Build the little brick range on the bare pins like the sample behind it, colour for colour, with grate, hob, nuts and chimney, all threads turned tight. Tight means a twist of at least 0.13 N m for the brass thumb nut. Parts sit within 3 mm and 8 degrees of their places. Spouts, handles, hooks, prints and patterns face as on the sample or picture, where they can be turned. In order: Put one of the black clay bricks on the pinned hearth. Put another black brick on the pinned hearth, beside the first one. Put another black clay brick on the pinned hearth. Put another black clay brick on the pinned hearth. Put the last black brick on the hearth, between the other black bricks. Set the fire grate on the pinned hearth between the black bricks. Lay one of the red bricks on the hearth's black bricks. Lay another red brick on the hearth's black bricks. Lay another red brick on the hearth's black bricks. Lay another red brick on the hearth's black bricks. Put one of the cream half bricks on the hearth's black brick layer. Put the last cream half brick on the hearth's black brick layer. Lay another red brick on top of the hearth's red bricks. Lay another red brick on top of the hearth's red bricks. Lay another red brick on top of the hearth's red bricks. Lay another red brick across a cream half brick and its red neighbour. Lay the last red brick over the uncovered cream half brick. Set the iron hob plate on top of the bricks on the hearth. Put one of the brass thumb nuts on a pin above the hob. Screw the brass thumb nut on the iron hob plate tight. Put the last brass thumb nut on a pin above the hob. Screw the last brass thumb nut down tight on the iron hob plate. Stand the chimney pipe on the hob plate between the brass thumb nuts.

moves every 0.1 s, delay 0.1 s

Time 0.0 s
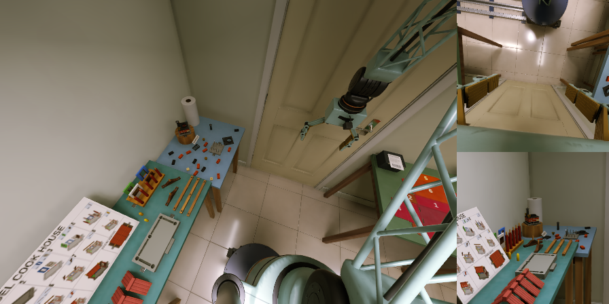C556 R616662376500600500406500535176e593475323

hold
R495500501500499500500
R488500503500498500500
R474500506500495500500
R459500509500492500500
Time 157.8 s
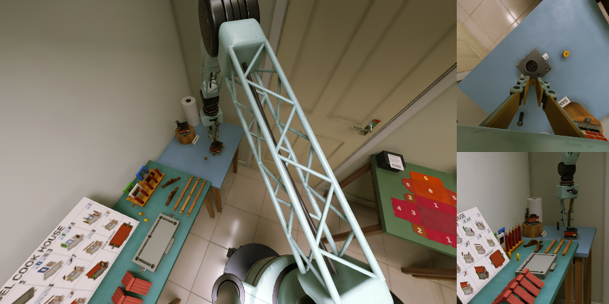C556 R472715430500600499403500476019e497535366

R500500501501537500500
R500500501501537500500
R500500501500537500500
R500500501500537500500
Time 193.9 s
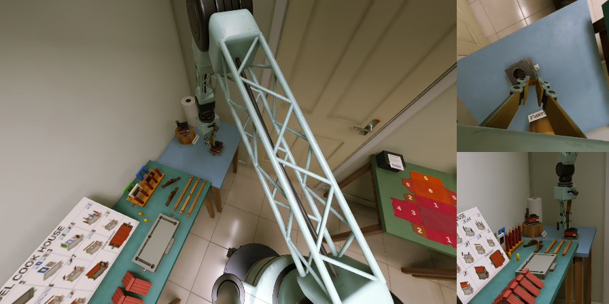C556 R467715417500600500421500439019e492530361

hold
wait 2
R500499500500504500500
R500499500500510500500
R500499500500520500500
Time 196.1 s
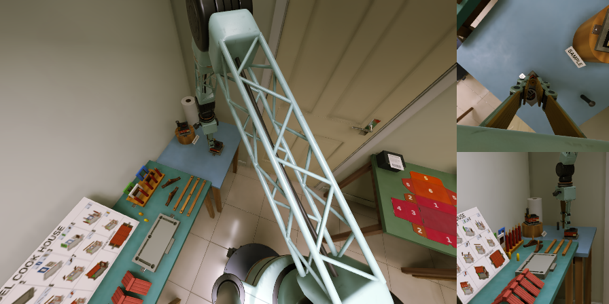C556 R467715417500600500471500596019e492530361

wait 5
R500498500
hold
hold
R500498500500504500500
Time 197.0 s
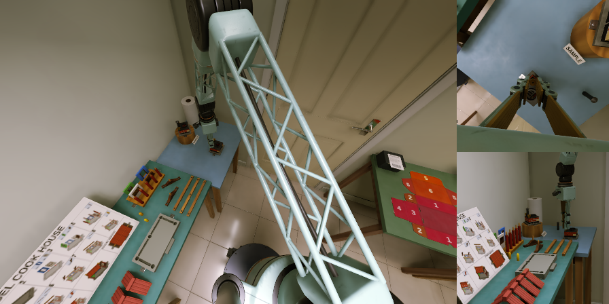C556 R467715417500600500474500596019e492530361

R500498500500511500500
R500498500500521500500
R500498500500530500500
R500498500500535500500
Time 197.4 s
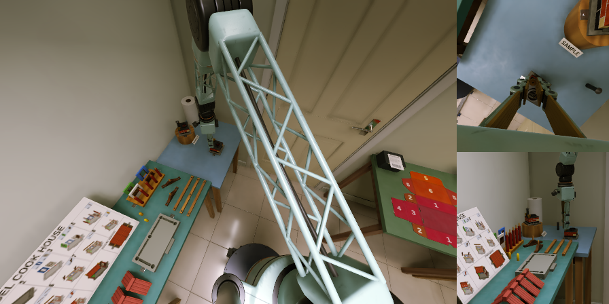C556 R467715417500600500501500600019e492530361

R500498500500538500500
R500498500500539500500
R500498500500538500500
R500498500500537500500
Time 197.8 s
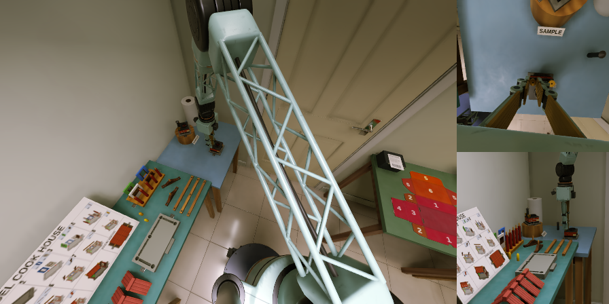C556 R467715417500600500553500585019e492530361

R500498499500534500500
R500498499500525500500
R500498499500516500500
R500498499500508500500
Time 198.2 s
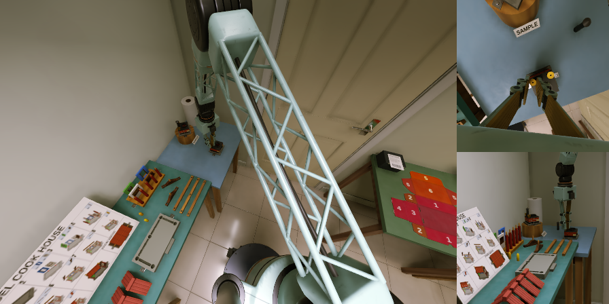C556 R467715417500600500581500559019e492530361

hold
hold
R500498499500499500510
R500498499499499500508
hold
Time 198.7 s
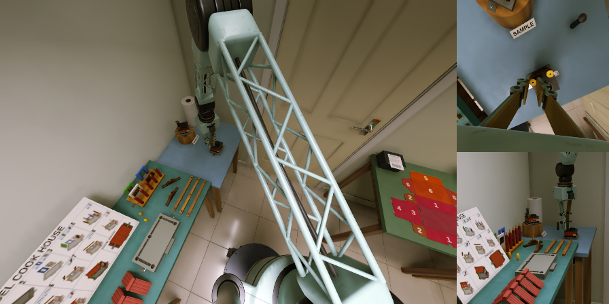C556 R467715417500600500582500557020e492530361

R500498500500500500500
R500500500500499500500
R500501500500495500500
R501501500500489500500
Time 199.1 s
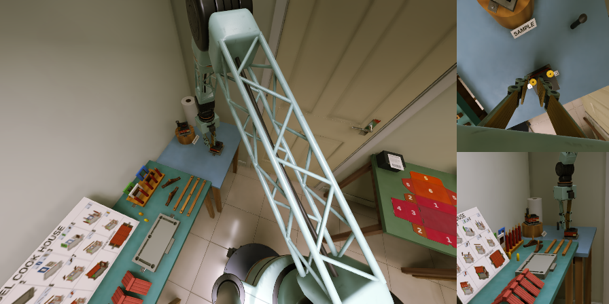C556 R467715417500600500581500559027e492529361

R501500500500479500500
R500500500500470500500
R500500500500464500500
R500500500500462500500
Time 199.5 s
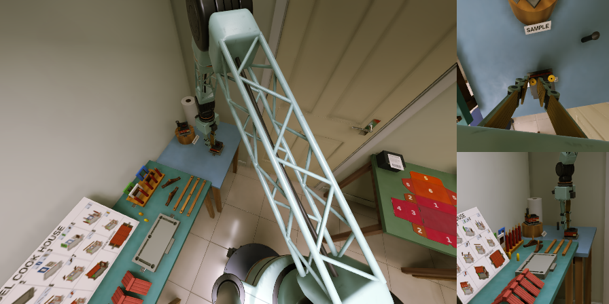C555 R467715417500600500552500585027e492529361

R500500500500461500500
R500500500500461500500
R500500500500461500500
R500500500500461500500
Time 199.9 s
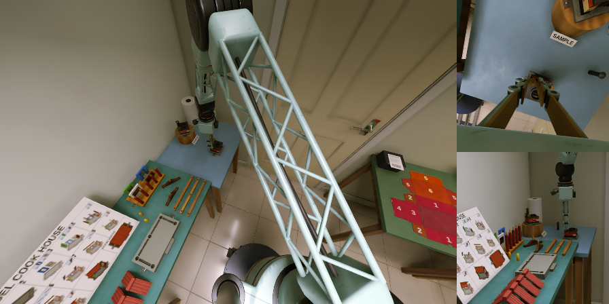C556 R467715417500600500499500600027e492529361

R500500500500461500500
R500500500500461500500
R500500500500461500500
R500500500500461500500
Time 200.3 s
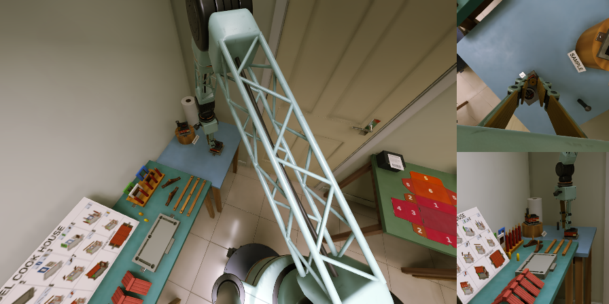C556 R467715417500600500445500583027e492529361

R500500500500461500500
R500500500499461500500
R500500500499461500500
R500500500500461500500
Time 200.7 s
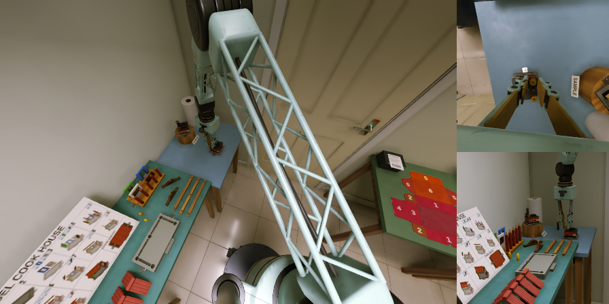C556 R467715417500600500409500541027e492530361

R500500500500461500500
R500499500500461500500
R500500500500461500500
R500500500500461500500
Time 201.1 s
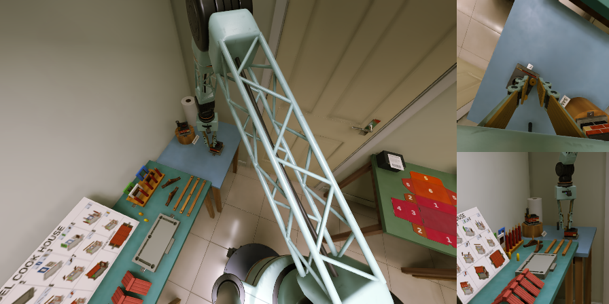C556 R467715417500600500401500485027e492529361

R500500500500461500500
R500500500500461500500
R500500500500461500500
R500500500500461500500
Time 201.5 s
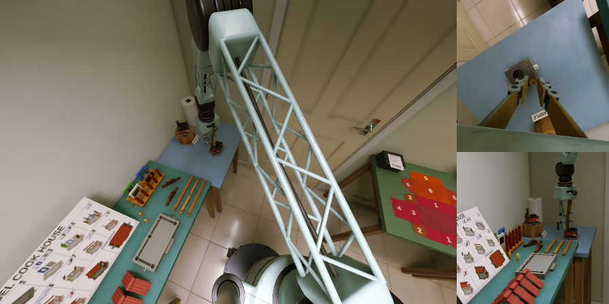C555 R467715417500600500425500434027e492529361

R500500500500461500500
R500500500500461500500
R500500500500462500500
R500500500500462500500
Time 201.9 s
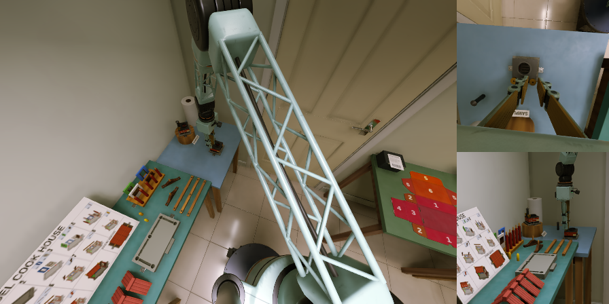C556 R467715417500600500471500404027e492529361

R500500500500461500500
R500500500500461500500
R500500500500461500500
R500500500500461500500
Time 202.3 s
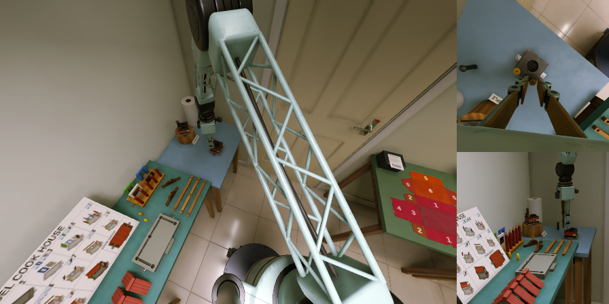C556 R467715417500600500527500404027e492529361

R500500500500461500500
R500500500500461500500
R500500500500461500500
R500500500500461500500
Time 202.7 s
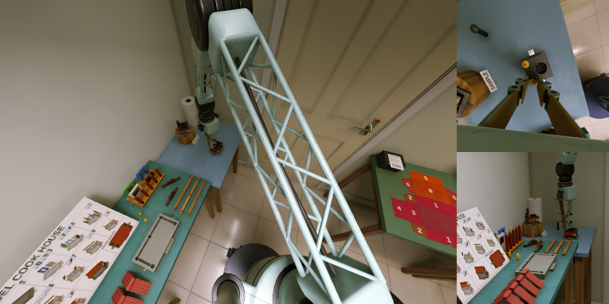C555 R467715417500600500575500433027e492529361

R500500500499462500500
R500500500500466500500
R500500500500475500500
R500500500500484500500
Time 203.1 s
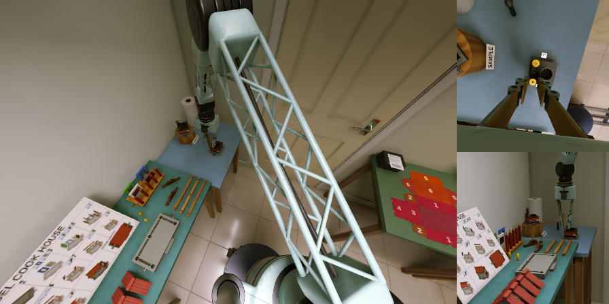C556 R467715417500600500597500475027e492529361

R500500500500492500500
R500500500
hold
R500500500500500500483
hold
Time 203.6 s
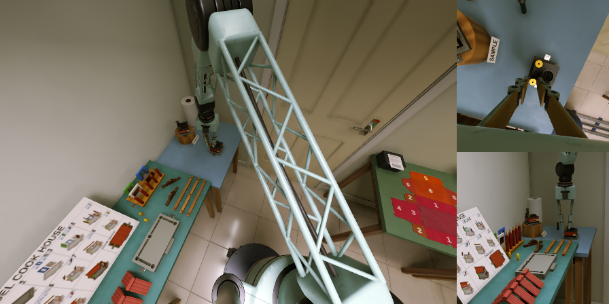C556 R467715417500600500598500483027e492529361

hold
hold
hold
hold
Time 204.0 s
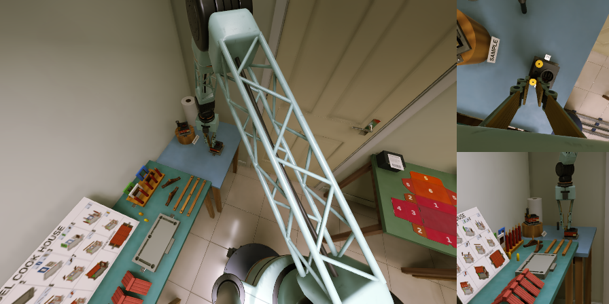C556 R467715417500600500598500483019e492529361

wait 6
R500501500500505500500
R500501500500511500500
R501501500500520500500
R501501500500528500500
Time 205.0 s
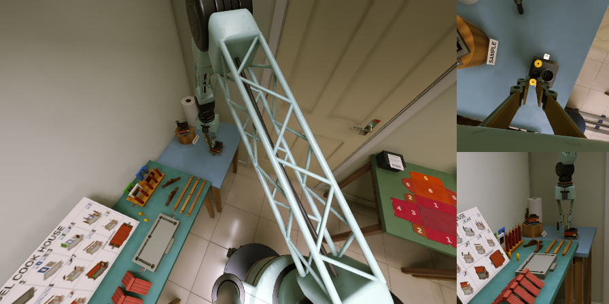C555 R467715417500600500596500472019e492529361

R501501500500534500500
R500501500500536500500
R500501500500537500500
R501501500500537500500
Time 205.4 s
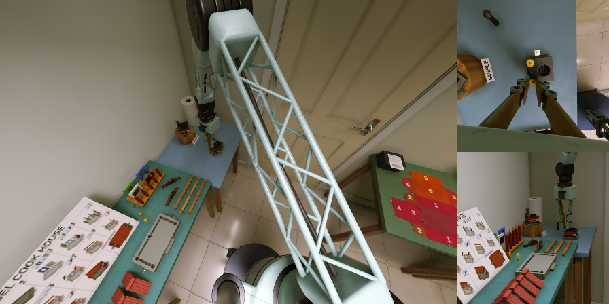C555 R467715417500600500572500431019e492529361

R501501500500537500500
R501500500500537500500
R501500500500537500500
R501500500500537500500
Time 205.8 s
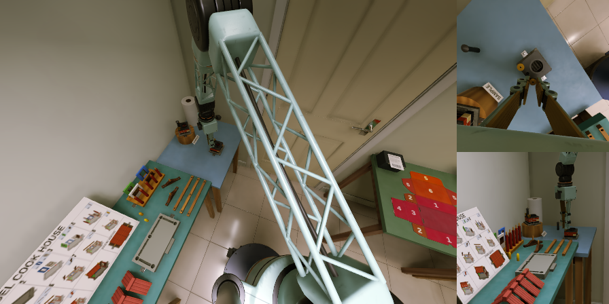C556 R467715417500600500527500404019e492529361

R501500500500537500500
R501500500500537500500
R500500500500535500500
R500500500500532500500
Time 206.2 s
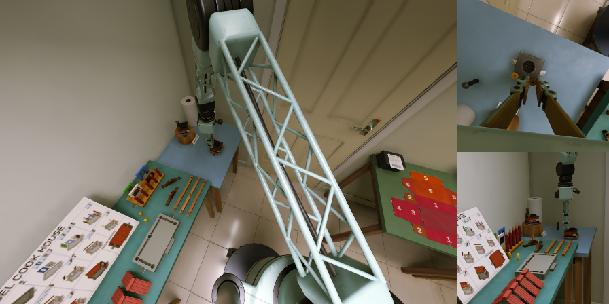C556 R467715417500600500475500403018e492529361

R500500500500524500500
R500500500500516500500
R500500500500509500500
hold
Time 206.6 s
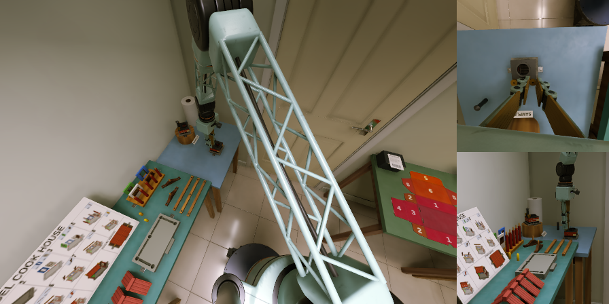C556 R467715417500600500447500415018e492529361

hold
R500500500500505500500
R500500500500511500500
R500500500500520500500
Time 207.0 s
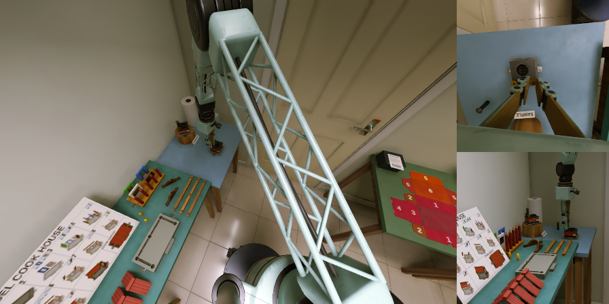C556 R467715417500600500443500418018e492529361

R500500500500526500500
R500500500500523500500
R500500500500516500500
R500500500500509500500
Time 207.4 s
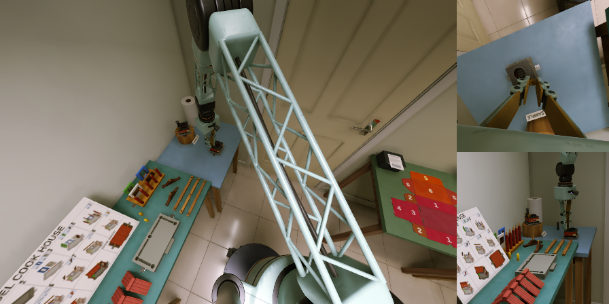C556 R467715417500600500421500438018e492529361

hold
hold
R500500500500506500500
R500500500500512500500
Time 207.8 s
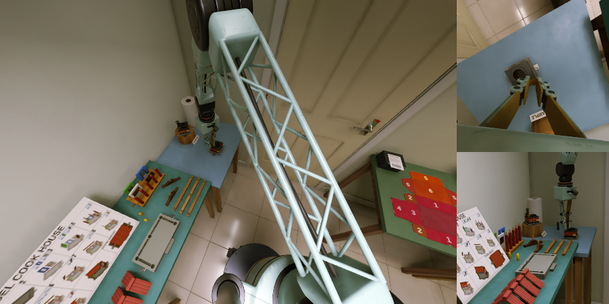C556 R467715417500600500418500442018e492529361

R500500500500521500500
R500500500500527500500
R500500500500524500500
R500500500499517500500
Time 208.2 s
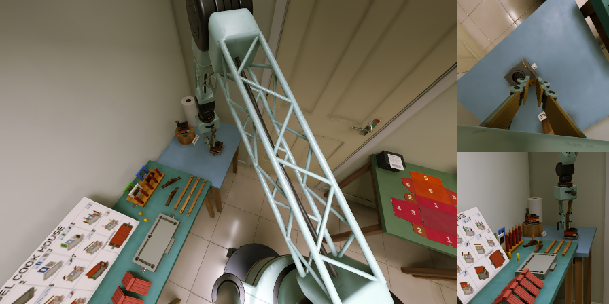C556 R467715417500600500405500468019e492529361

R500500500499509500500
hold
hold
R500500500501501500510
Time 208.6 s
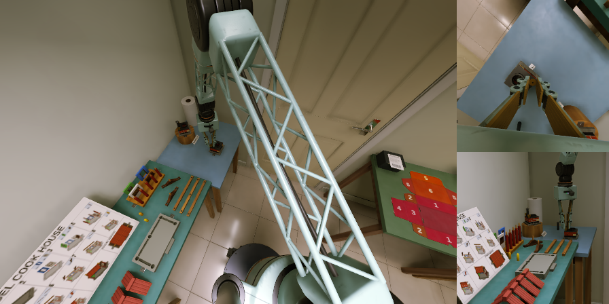C555 R467715417500600499402500478019e492530361

R500500501500501500508
hold
R500501500500500500500
hold
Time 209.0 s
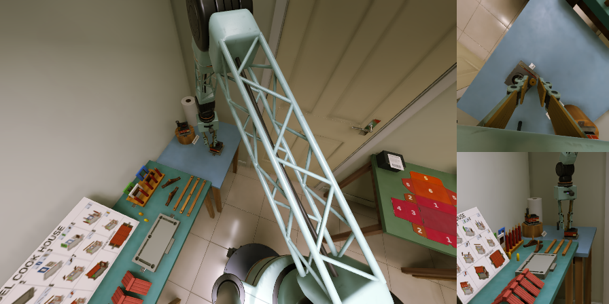C556 R467715417500600500402500479027e492530361

R500499500
R500496501
R500490503
R499485508500500500510
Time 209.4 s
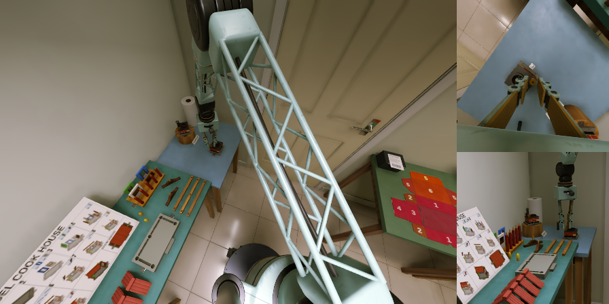C556 R467714417500600500402500479027e492528360

R498487521500499500500
R497493536499498500500
R496499551499497500500
R495501560500496500500
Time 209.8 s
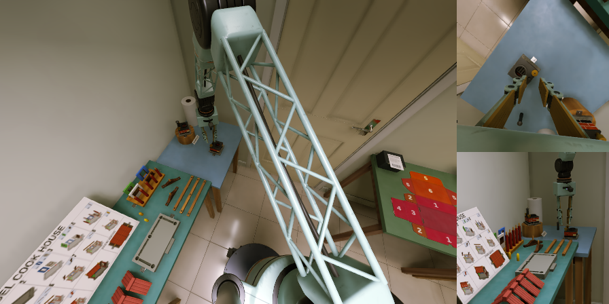C556 R466709428500600499403500477037e494533364

R495501564501496500500
R495502565502496500500
R495503562502496501500
R495505556503497501500
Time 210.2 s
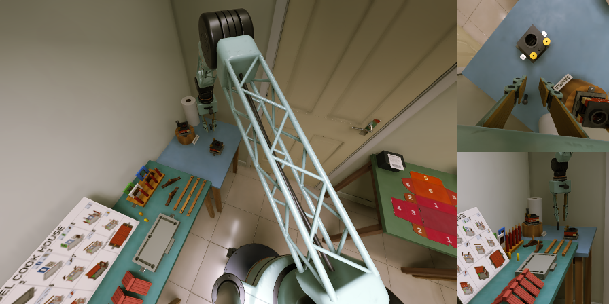C556 R464709454501600497404500471037e496552372

R496511543503498501500
R497514528503498501500
R498512513
R499506505
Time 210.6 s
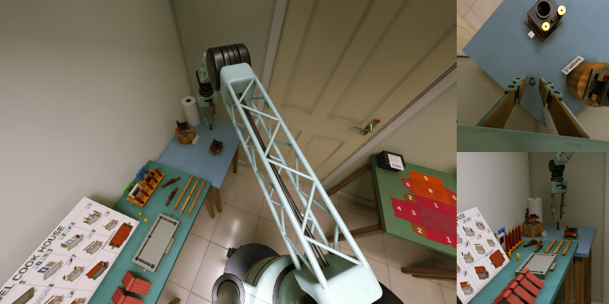C556 R463713469500600497405499468037e497569376

R500502500
hold
R500500500
R500500500501500500500
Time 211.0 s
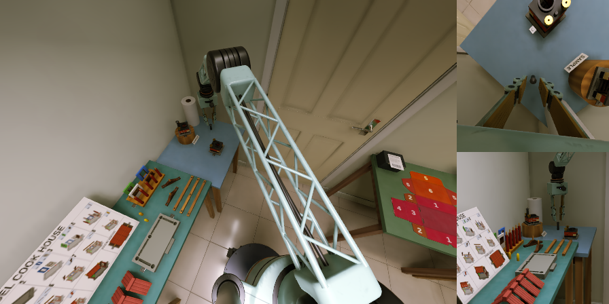C555 R463714470500600499405500468037e497567376

hold
hold
R499505500
R499510500
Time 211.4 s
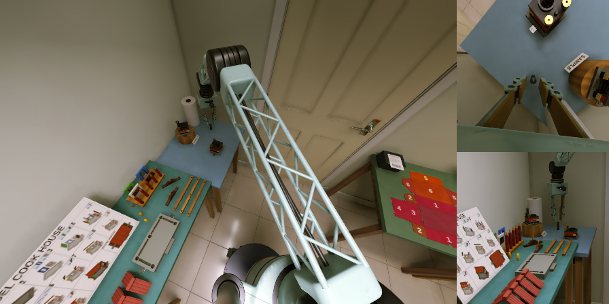C556 R463714470500600500405500468037e497567376

R499514500
R500514500
R500510500
R500507500500500500476
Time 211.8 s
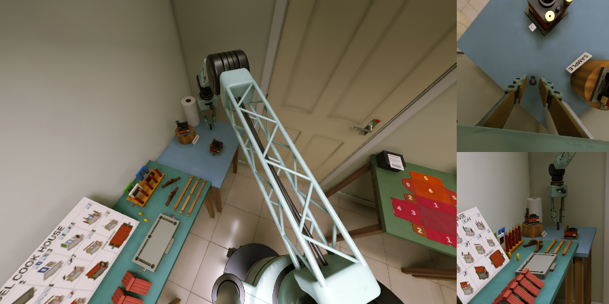C555 R462720470500600500405500468037e496571377

hold
hold
hold
R500500500
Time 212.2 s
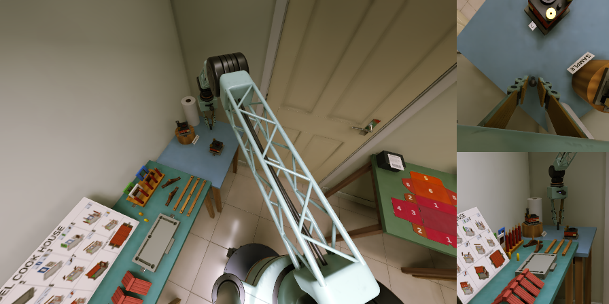C556 R462721470500600500405500468020e496572377

hold
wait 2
R500498500
R500490497
R501479492
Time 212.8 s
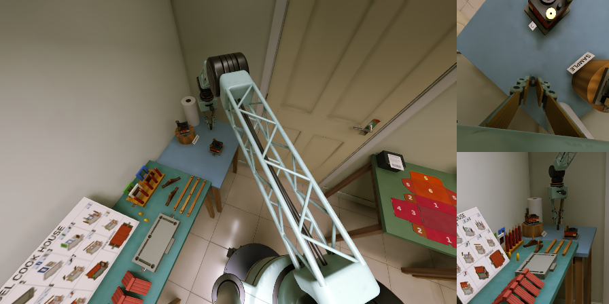C556 R462720470500600500405500468019e496570376

R503466481500499500500
R504457471500498500500
R506459457499497499500
R508470445498496499500
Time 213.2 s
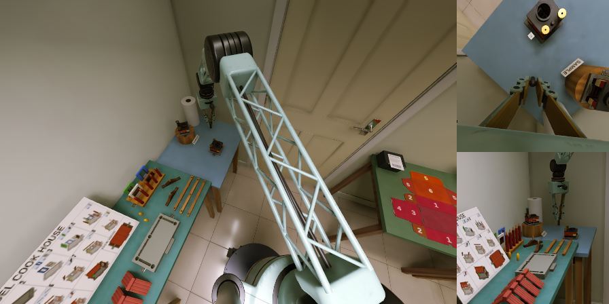C555 R464706461499600502406500466019e497546370

R509484437497496499500
R510493435497496499500
R509499442496496499500
R507502451496497499500
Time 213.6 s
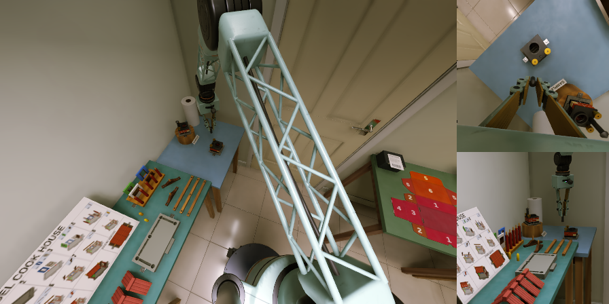C555 R468700436499600503408500461019e497525361

R505505467496498499500
R502510482
R501512494
R500509499
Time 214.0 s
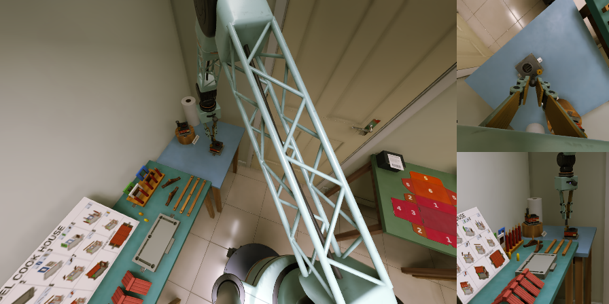C556 R469703424500600501409500459019e496523359

hold
hold
hold
R500500499
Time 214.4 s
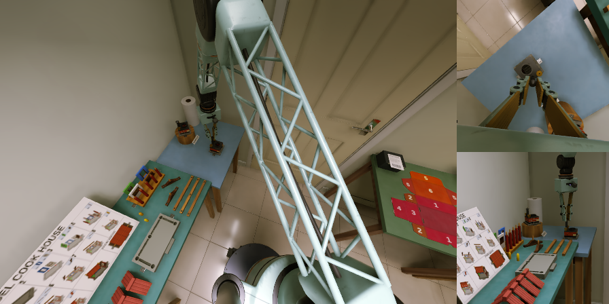C556 R469704424500600500409500459019e496524360

R500502499
R500504499
R500506499
R500507500
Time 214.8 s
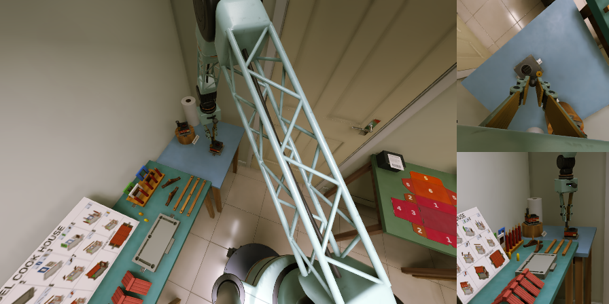C556 R469705423500600500409500459019e496525360

hold
hold
hold
R500502500
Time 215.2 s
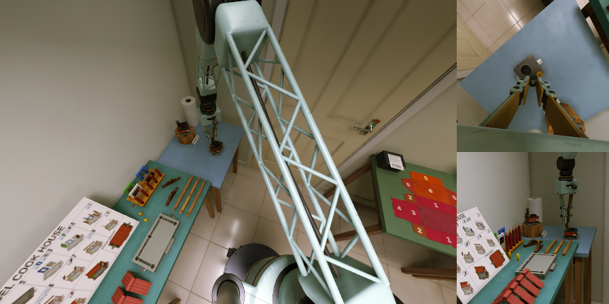C555 R469707423500600500409500459019e495526361

R500504500
R500505500
R500505500
hold
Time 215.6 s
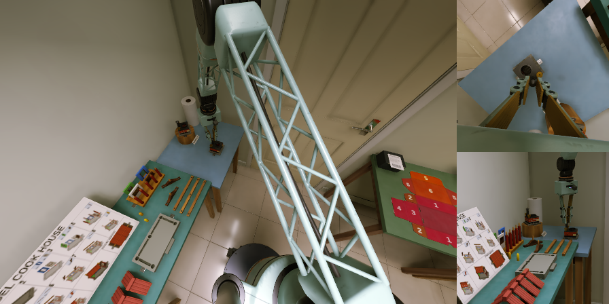C555 R469708423500600500409500459019e495527361

hold
R500502499500499500510
R500502499500499500509
hold
hold
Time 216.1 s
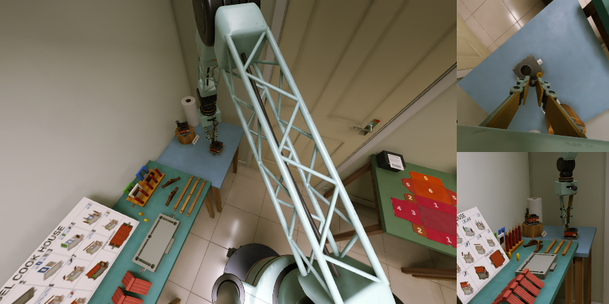C555 R469709423500600500409500458026e495527361

hold
R500498500
R500496501
R500490500
